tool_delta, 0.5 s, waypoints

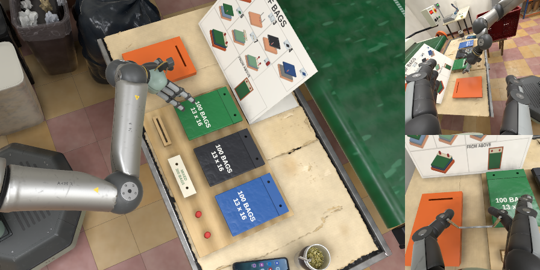R 52 1132 619, 65 68 34, 43 3 -90, 65, tips 0 -46 145, 23 90 139, 0 37 147, -23 90 139. L -185 885 786, 53 41 -75, -84 35 -40, 126, tips 0 76 145, 23 -74 147, 0 -74 147, -23 -74 147. Base. Camera 2013, 11 93 36, 99 -12 0

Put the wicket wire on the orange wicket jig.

R537404562500477501486t500503500i500505496m500495500r500505496 L500500499500500500500 B500500500
